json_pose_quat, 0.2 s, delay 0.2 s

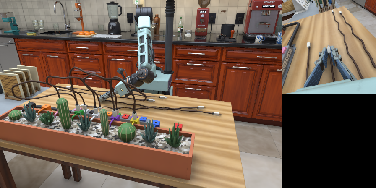R 494 -120 24, 0 -85 -52, -100 -1 0, 12. Base. Camera 1403 370 508, -87 -26 -42, -28 96 -2
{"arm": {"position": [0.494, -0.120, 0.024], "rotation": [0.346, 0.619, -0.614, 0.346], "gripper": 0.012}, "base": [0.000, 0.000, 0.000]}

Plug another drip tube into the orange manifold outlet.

{"arm": {"position": [0.500, -0.103, 0.082], "rotation": [0.261, 0.566, -0.699, 0.349], "gripper": 0.000}}
